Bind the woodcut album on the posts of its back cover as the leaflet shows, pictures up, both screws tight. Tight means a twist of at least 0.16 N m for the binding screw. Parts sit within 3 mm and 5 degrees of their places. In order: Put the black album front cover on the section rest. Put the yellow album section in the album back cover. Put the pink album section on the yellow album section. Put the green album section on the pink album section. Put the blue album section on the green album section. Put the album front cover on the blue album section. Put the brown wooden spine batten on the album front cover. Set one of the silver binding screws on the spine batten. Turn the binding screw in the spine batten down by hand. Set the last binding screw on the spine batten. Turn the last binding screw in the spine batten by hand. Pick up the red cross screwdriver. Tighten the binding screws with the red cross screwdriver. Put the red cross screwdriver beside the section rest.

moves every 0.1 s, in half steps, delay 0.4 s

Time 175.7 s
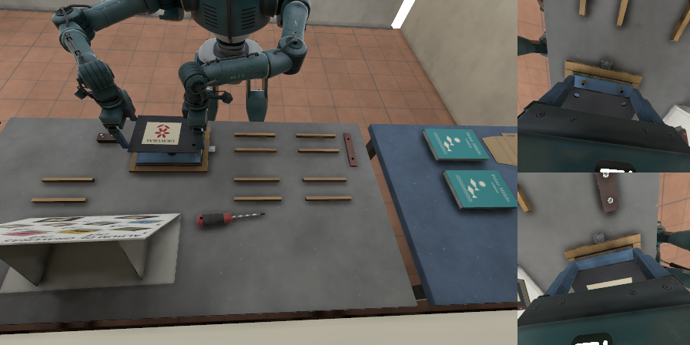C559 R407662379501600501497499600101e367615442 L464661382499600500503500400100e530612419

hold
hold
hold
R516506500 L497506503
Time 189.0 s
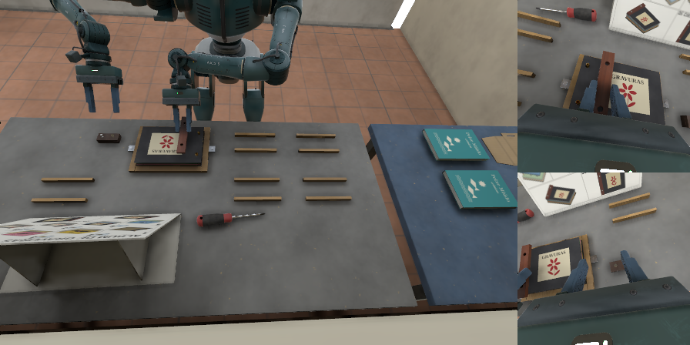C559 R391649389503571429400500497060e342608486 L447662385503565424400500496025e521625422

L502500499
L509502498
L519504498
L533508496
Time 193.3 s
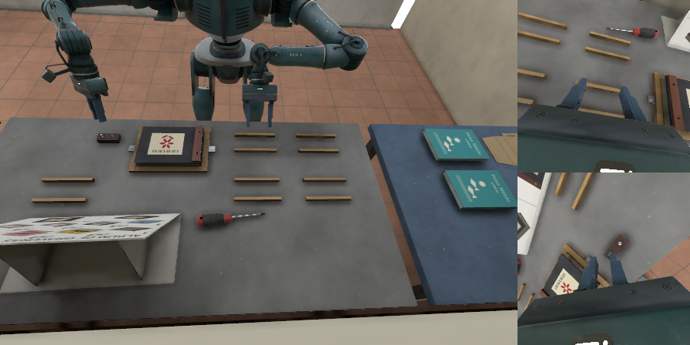C559 R384657388502592460426528561022e345611474 L513656389502567426400500497060e587618441

R484516500526548494500 L625482516503500500500
R484514500523548497500 L621484515504500499500
R487512500520540499500 L601486513
R492510499513528500500 L573490510
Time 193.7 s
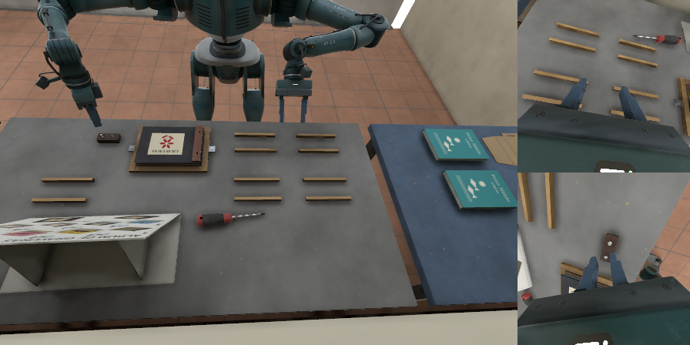C559 R380661388501598479456519588022e347612466 L541653392503569428400500496060e606612467

R496506498508516501500 L541494505
R497502500 L515498503
hold
hold
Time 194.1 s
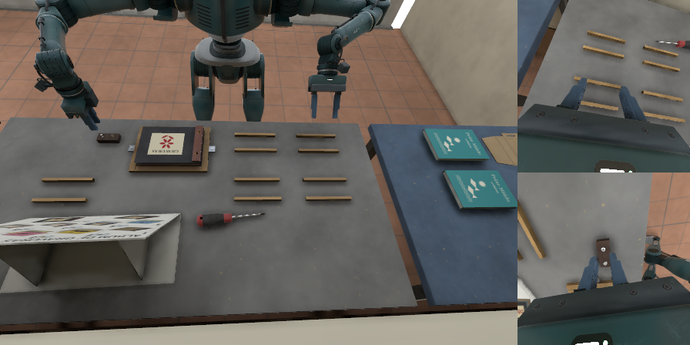C559 R377664388500600496489504599022e350613459 L565649395502571429400500497060e612609492

hold
hold
L500502500
hold
L500502500
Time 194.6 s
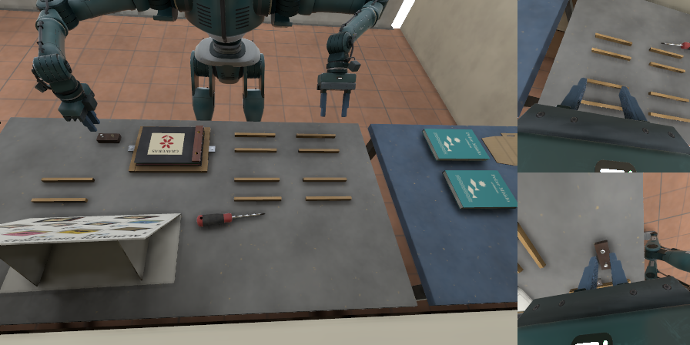C559 R377665388500600500496500600022e351614458 L571648396503571429400500497060e612608497

hold
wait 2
R499506498
R500512497
R502522499
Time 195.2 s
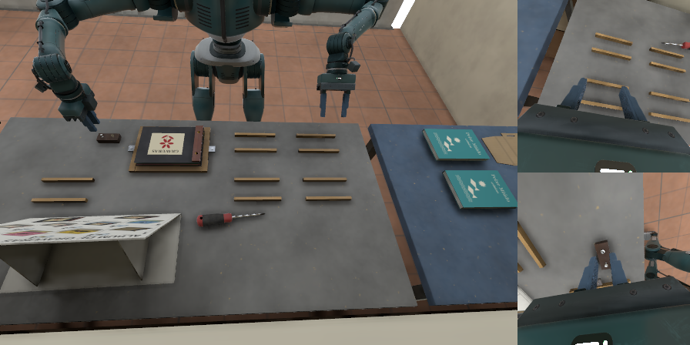C559 R377665388500600500496500600022e351614458 L571649396503571429400500496060e612608497

R502528499
R503530497
R503528497
R502524499
R500516500
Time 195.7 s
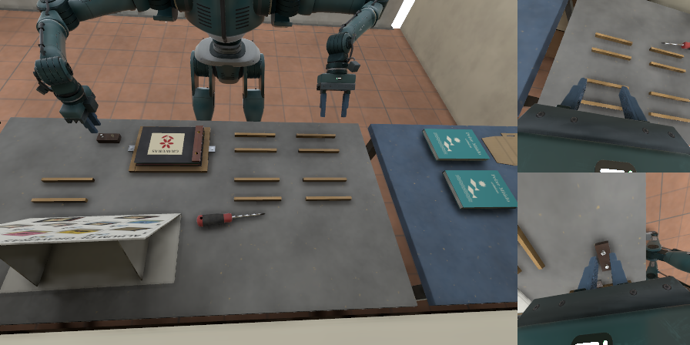C559 R377668387500600500496500600022e351614458 L571649396503571429400500497060e612608497

R500510500
R500508500
hold
hold
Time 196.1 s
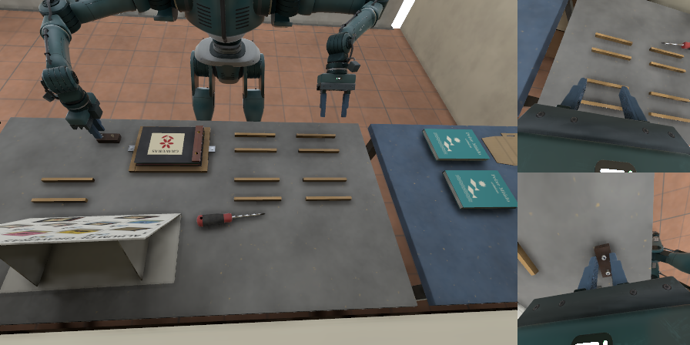C559 R377674387500600500496500600022e351616457 L571649396503571429400500497060e612608497

R500500500500500500478
hold
hold
hold
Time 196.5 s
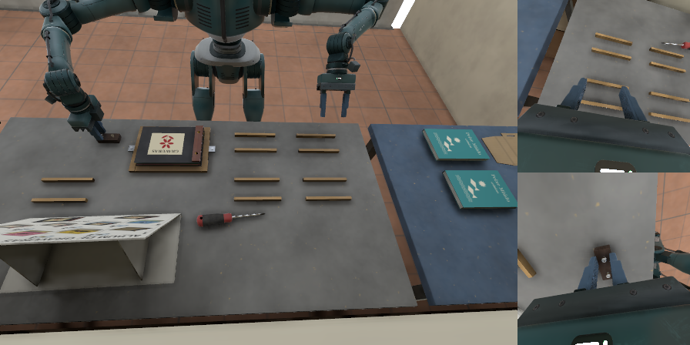C559 R377675387500600500496500600022e351617457 L571649396503571429400500497060e612608497

hold
hold
R500496500
R500492500
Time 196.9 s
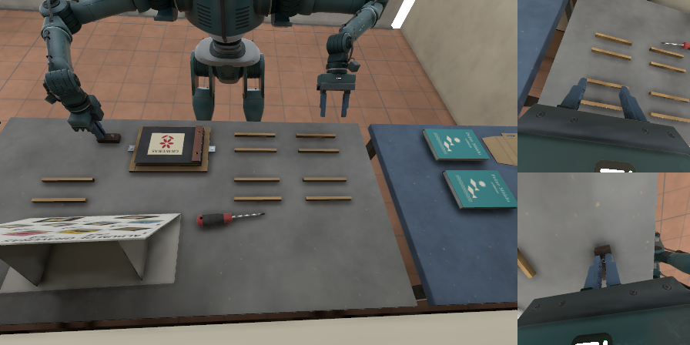C559 R377675387500600500496500600009e351617457 L571649396503571429400500497060e612608497

R500486500
R500478500
R500464500
R506454501e499480498
R524458501
